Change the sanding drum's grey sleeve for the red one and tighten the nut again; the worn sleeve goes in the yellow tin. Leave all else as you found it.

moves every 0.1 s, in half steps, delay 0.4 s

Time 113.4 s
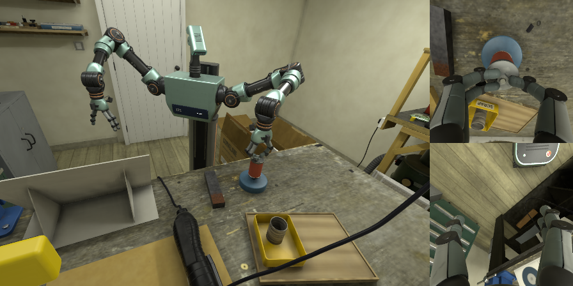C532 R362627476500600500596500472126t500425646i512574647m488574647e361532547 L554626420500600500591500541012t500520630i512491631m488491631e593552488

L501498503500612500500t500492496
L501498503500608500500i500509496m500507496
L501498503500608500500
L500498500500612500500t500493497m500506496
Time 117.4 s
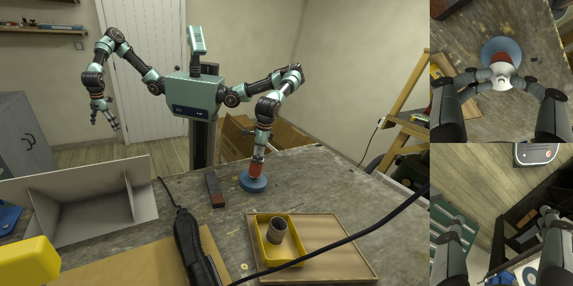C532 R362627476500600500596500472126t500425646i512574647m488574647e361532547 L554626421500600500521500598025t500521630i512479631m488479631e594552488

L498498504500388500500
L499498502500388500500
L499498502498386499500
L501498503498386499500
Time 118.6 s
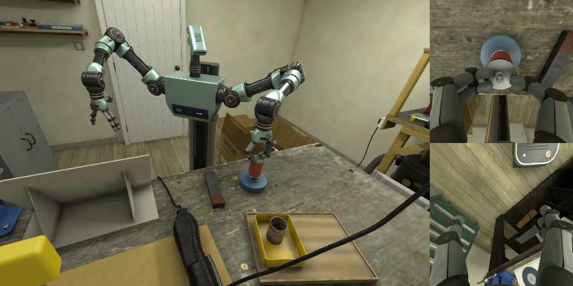C532 R362627476500600500596500472126t500425646i512574647m488574647e361532547 L554626420500600500413500451025t500521630i512479631m488479631e593551488

L501498503498388499500
L501498503498386499500
L501498503500388500500
L501498503500392500500t500497500i500504500m500503500
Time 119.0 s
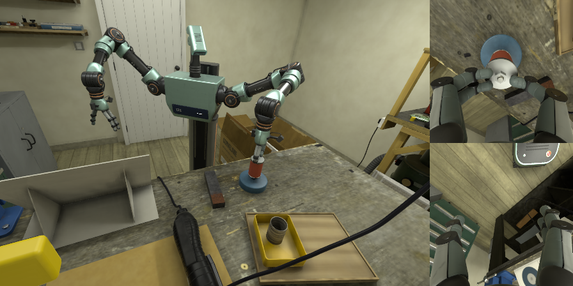C532 R362627476500600500596500472126t500425646i512574647m488574647e361532547 L554626420500600500473500404025t500521630i512479631m488479631e593551488

L501498503498410499500t500496500i500505500m500505500
L501498503498432499500t500496500i500505500m500505500
L501498503500462500500t500497500i500505500m500505500
L501498503500484500500t500497500i500505500m500505500
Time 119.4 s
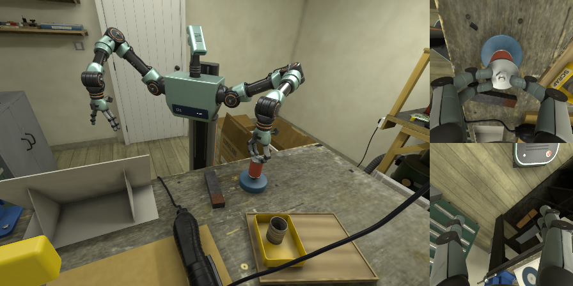C532 R362627476500600500596500472126t500425646i512574647m488574647e361532547 L554626420500600500551500414025t500521630i512480631m488479631e593552488

Lt500502500i500505500m500505500
Li500505500m500505500
L500500504500504500500i500501500m500505500
L501500503500520500500m500505500
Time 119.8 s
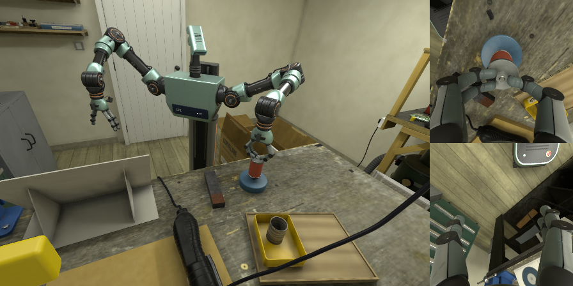C532 R362627476500600500596500472126t500425646i512574647m488574647e361532547 L554626420500600500581500442015t500517630i512486631m488485631e594552488

L502498501500540500500i500499499m500505500
L500498500500568500500t500497499i500502499m500501499
L499498502500590500500t500494498i500505498m500502498
L501498503500602500500t500491496i500508496m500504496
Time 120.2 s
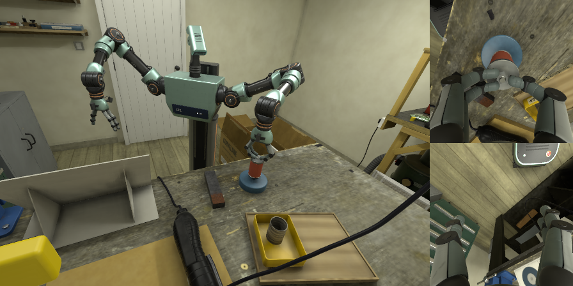C532 R362627476500600500596500472126t500425646i512574647m488574647e361532547 L554626421500600500580500441012t500519630i512489631m488491631e594552488

L501498503502606501500i500508496
L499500502502606501500t500492497i500509496m500504498
L499500502500604500500
L499500502499604502500i500510495
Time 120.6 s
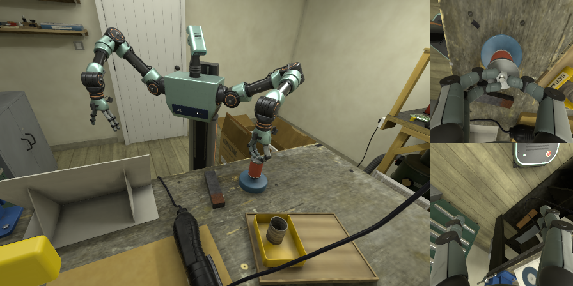C532 R362627476500600500596500472126t500425646i512574647m488574647e361532547 L554626420500600500541500409009t500517629i512488631m488494630e593551488

L499500502499606502500m500504499
L500500500500604500500
L500500500500604500500
L498502499500604500500
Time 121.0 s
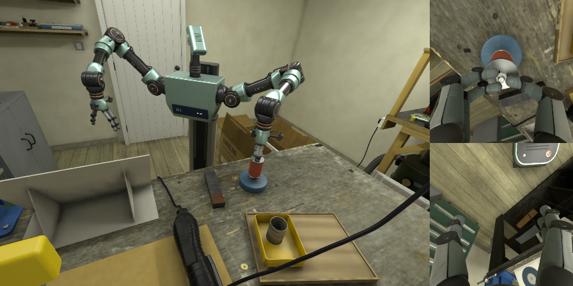C532 R362627476500600500596500472126t500425646i512574647m488574647e361532547 L554626421500600500468500405007t500515629i512488632m488494629e593551488

L498502499500600500500
L498502499500578500500i500512493m500504499
L498502499502546501500
L496502498502528501500
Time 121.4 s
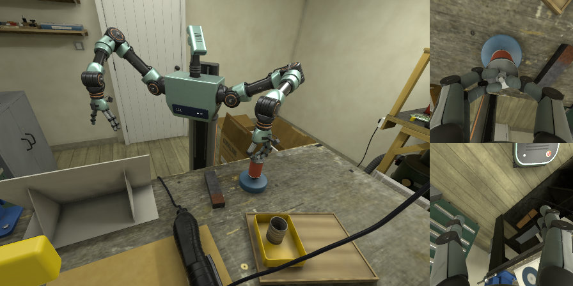C532 R362627476500600500596500473126t500425646i512574647m488574647e361532547 L554626421500600500417500444007t500515629i512487632m488494629e593552488

L498498499498486499500
hold
hold
Lm500503500
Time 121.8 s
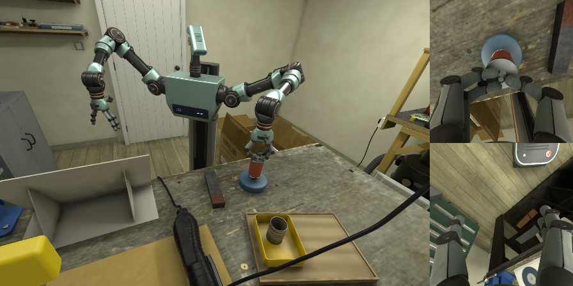C532 R362627476500600500596500473126t500425646i512574647m488574647e361532546 L555626421500600500400500497007t500515629i512487632m488494629e593551488

L498500499500500500500
L498500499500508500500
L498500499501522503500
L498500499501538503500
L498500499501552503500
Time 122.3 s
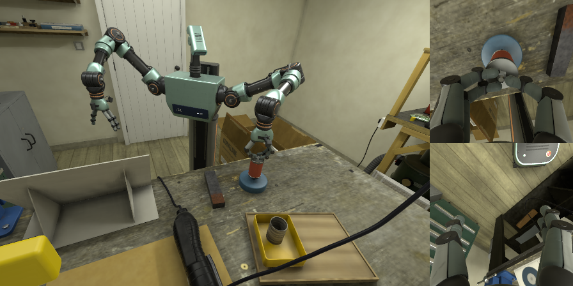C532 R362627476500600500596500472126t500425646i512574647m488574647e361532547 L555626421501600500401501490007t500515629i512488632m488494630e593552488

L496500498500560500500
L496502498500564500500
L496502498499564502500
L495502497499566502500
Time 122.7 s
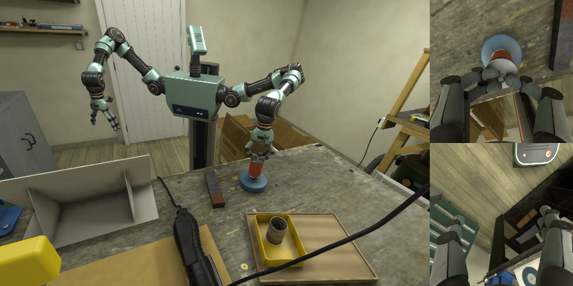C532 R362627476500600500596500472126t500425646i512574647m488574647e361532547 L555626421500600500400500505007t500515629i512488632m488494630e594552488

L495502497499564502500
L495502497500564500500
L495502497500564500500t500493496i500512492m500502500
L492502498500564500500
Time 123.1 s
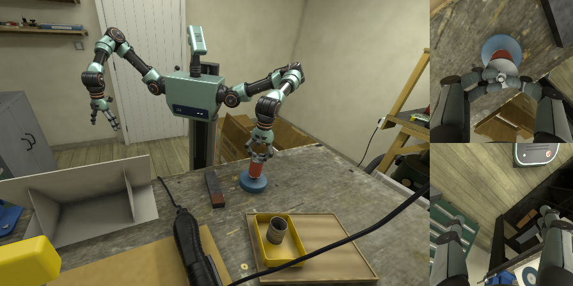C532 R362627476500600500596500473126t500425646i512574647m488574647e361532547 L555626421500600500412500547007t500515629i512488632m488494630e594552488

L492504498502558501500
L492504498502550501500
L491502500500534500500
L491502500499516502500m500500501
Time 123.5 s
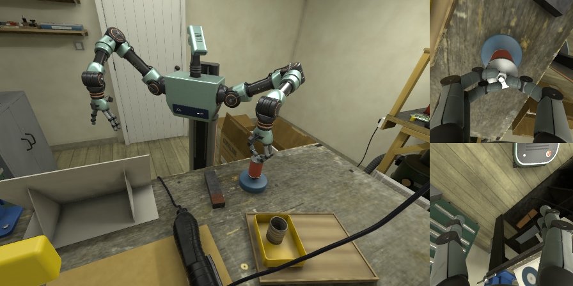C532 R362627476500600500596500473126t500425646i512574647m488574647e361532547 L555626421500600500442500582007t500515629i512488632m488494630e594552488

hold
hold
hold
Lt500496498i500506496m500500501
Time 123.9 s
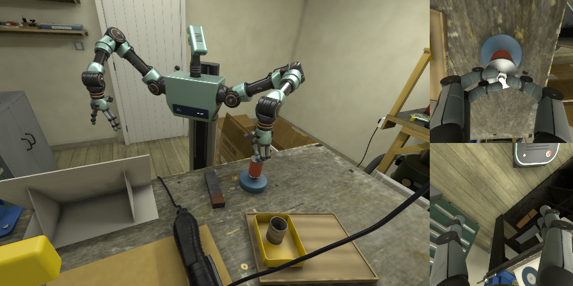C532 R363627476500600500596500472126t500425646i512574647m488574647e361532547 L555626421501600500471500596007t500515629i512488632m488495629e593551488

Lt500500499i500501500m500501500
Lt500502500i500498500m500498500
L491498500t500501500i500499500m500499500
L490488502t500502500i500497500m500497500
L490474502t500503500i500497500m500496501
L493462501500498500500t500511501i500489499m500483500
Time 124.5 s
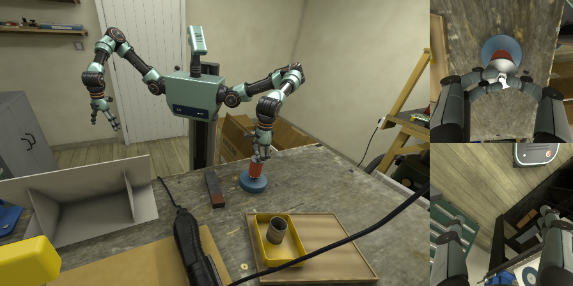C532 R363627476500600500596500472126t500425646i512574647m488574647e361532547 L555626421500600500475500597007t500516629i512488632m488495629e593552488

L502458501501494498500t500516501i500482499m500476501
L521462499500484500500t500517507i500478507m500473509
L540466495500474500500i500485508m500481509
L562474490500460500500t500506505i500492506
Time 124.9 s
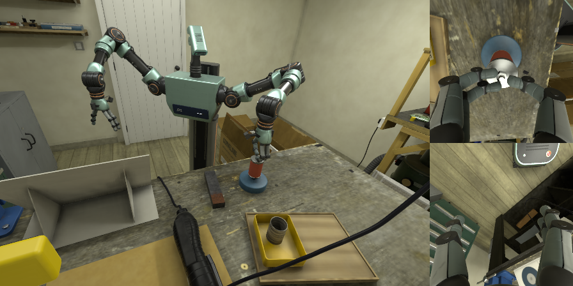C532 R363627476500600500596500472126t500425646i512574647m488574647e361532547 L555625420499600500476500597011t500518629i512486632m488494629e593550488

L574482484500450500500
L582488481498440499500
L580492481499436497500
L575494482501436498500
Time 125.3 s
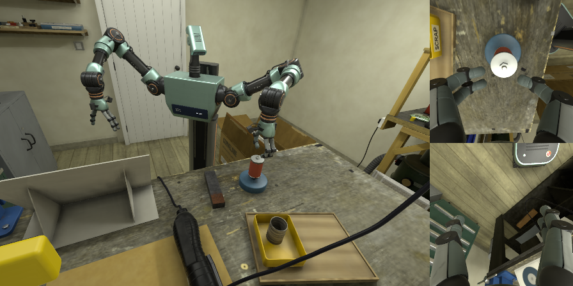C532 R362627476500600500596500472126t500425646i512574647m488574647e361532547 L558616419500600500466500594054t500536635i512464637m488466637e592549490

L572496483501436498500t500501500
L560498486498442499500
L552500489499448497500
L537500491501460498500
